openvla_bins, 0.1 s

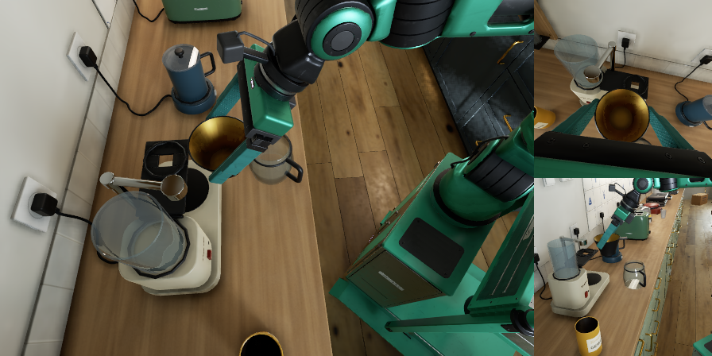R -86 -54 510, -57 44 69, -13 -88 45, 109. Camera 697, -2 -45 -89

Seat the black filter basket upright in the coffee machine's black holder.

116 118 128 128 128 128 189
